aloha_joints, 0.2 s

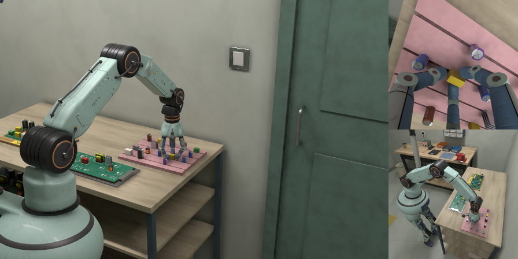R joints 4 49 78 0 48 -95, 593 -46 33, 0 0 -100, -1 100 0, 23, tips 0 -20 146, 17 10 146, -17 10 146. Torso joints 307. Base. Camera -924 -955 918, 81 43 -40, 47 -88 1
[0.074, 0.861, 1.354, 0.005, 0.830, -1.662, 0.17, 0.000, -0.020, 0.146, 0.017, 0.010, 0.146, -0.017, 0.010, 0.146, 0.307, 0.000, 0.000, 0.000]

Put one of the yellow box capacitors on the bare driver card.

[0.074, 0.861, 1.354, 0.005, 0.829, -1.662, 0.13, 0.000, -0.016, 0.146, 0.013, 0.008, 0.146, -0.013, 0.008, 0.146, 0.307, 0.000, 0.000, 0.000]
